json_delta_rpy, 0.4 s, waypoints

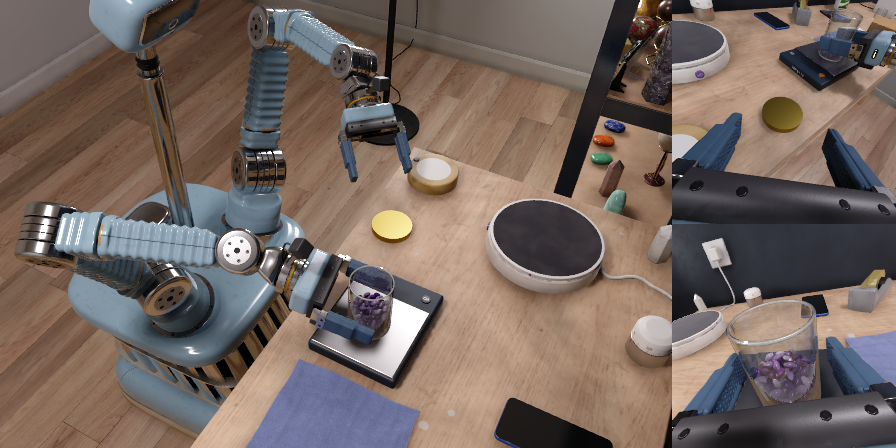R 579 -256 950, 97 14 -20, 14 -99 -1, 94. L 452 42 953, 58 -66 -48, -75 -66 0, 94. Camera 804 -837 1743, -32 63 -70, 89 46 1

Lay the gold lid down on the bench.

{"right": {"position": {"x": -20.6, "y": -2.7, "z": 4.3}}, "left": {"rotation": {"roll": 0.0, "pitch": -0.1, "yaw": 0.0}}}
